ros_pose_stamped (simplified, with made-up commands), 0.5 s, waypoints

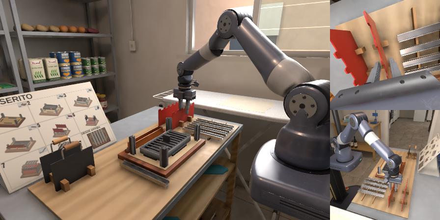R 597 -223 82, 2 0 -100, -100 0 -2, 28. Base. Camera 82 659 427, 56 -77 -31, -81 -58 -1
pose: {position: {x: 0.5971, y: -0.2235, z: 0.0825}, orientation: {x: -0.708, y: 0.706, z: -0.004, w: 0.007}}
gripper: {position: 0.0283}
base: {forward: 0.0000, left: 0.0000, turn_left: 0.000}

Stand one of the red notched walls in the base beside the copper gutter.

pose: {position: {x: 0.5972, y: -0.2240, z: 0.0825}, orientation: {x: -0.708, y: 0.706, z: -0.005, w: 0.007}}
gripper: {position: 0.0003}
base: {forward: -0.0001, left: -0.0001, turn_left: 0.000}
